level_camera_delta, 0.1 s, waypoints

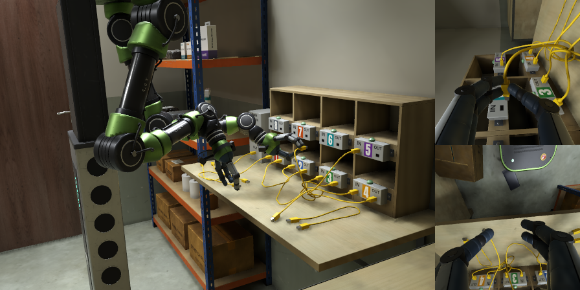R 27 418 1202, 24 96 12, -42 -1 91, 45, tips 0 -32 146, 12 31 147, -12 31 147. L 282 357 1373, 79 4 -61, 5 99 12, 5, tips 0 8 143, 12 -14 146, -12 -13 147. Base. Camera 1402, -1 23 97, 100 5 0

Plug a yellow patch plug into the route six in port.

R500501500500500500499t500500500i500500500m500500500 L542491524488525486495t500475484i500523489m500525488 B500500501
